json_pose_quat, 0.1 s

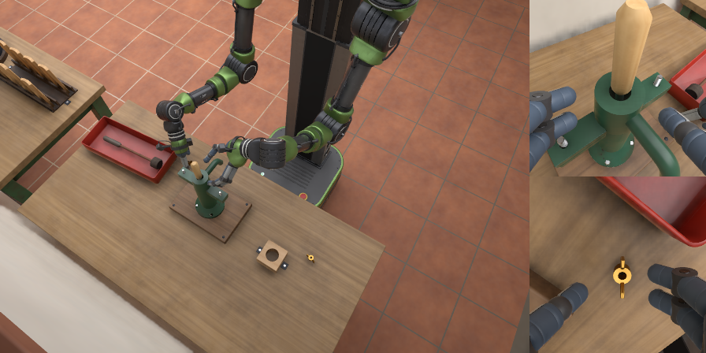R 515 -248 864, 0 0 -100, -69 -73 0, 50, tips 0 -34 146, 12 33 147, -12 33 147. L 586 -34 1103, 61 -52 -60, -64 -77 1, 68, tips 0 43 145, 12 -42 146, -12 -41 146. Base. Camera 930 396 2101, -37 -25 -89, -54 84 -1
{"right": {"position": [0.515, -0.248, 0.864], "rotation": [0.002, -0.929, 0.369, 0.001], "gripper": 0.050, "thumb": [0.000, -0.034, 0.146], "index": [0.012, 0.033, 0.147], "middle": [-0.012, 0.033, 0.147]}, "left": {"position": [0.586, -0.034, 1.103], "rotation": [0.156, 0.841, -0.305, 0.419], "gripper": 0.068, "thumb": [0.000, 0.043, 0.145], "index": [0.012, -0.042, 0.146], "middle": [-0.012, -0.041, 0.146]}, "base": [0.000, 0.000, 0.000]}

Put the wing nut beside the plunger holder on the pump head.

{"right": {"position": [0.516, -0.248, 0.864], "middle": [-0.012, 0.033, 0.146]}, "left": {"position": [0.570, -0.010, 1.115], "rotation": [0.153, 0.859, -0.269, 0.408], "index": [0.012, -0.042, 0.147], "middle": [-0.012, -0.042, 0.146]}}
